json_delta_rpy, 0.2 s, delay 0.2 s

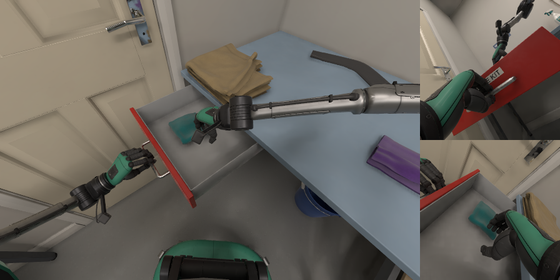R 507 41 770, 6 5 -100, 77 63 8, 45, tips 14 17 124, 21 77 125, 4 77 126, -12 77 122, -28 79 110. L 431 231 700, 59 -66 -47, -28 37 -88, 0, tips 15 -41 122, 21 -53 124, 3 -54 124, -13 -56 121, -28 -55 109. Base. Head 3 42. Camera 175 4 1205, 58 4 -81, 5 -100 -1

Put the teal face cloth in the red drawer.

{"right": {"position": {"x": 1.0, "y": 0.6, "z": -22.5}}}
